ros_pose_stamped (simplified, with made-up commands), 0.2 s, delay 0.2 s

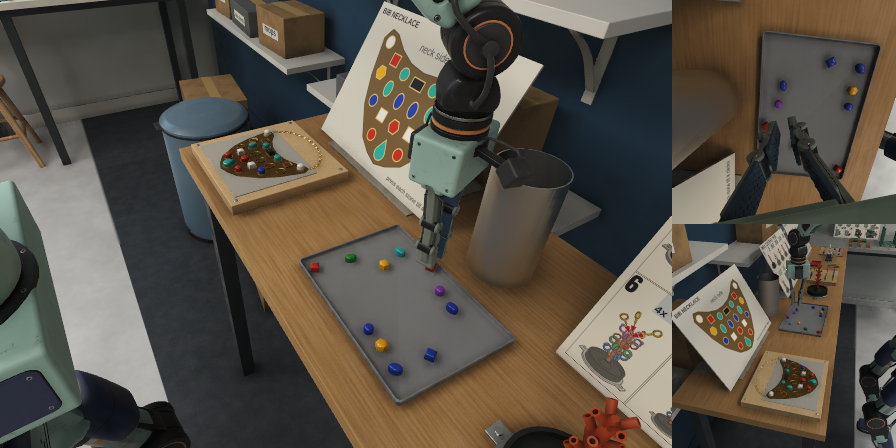R 529 -86 83, 0 1 -100, -96 -28 0, 16. Base. Camera 163 -380 489, 44 64 -63, 83 -56 2
pose: {position: {x: 0.5291, y: -0.0861, z: 0.0833}, orientation: {x: -0.800, y: 0.601, z: 0.002, w: 0.005}}
gripper: {position: 0.0160}
base: {forward: 0.0000, left: 0.0000, turn_left: 0.000}

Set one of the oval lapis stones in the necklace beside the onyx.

pose: {position: {x: 0.5338, y: -0.1370, z: 0.0541}, orientation: {x: -0.745, y: 0.668, z: -0.001, w: 0.005}}
base: {forward: 0.0001, left: 0.0001, turn_left: 0.000}
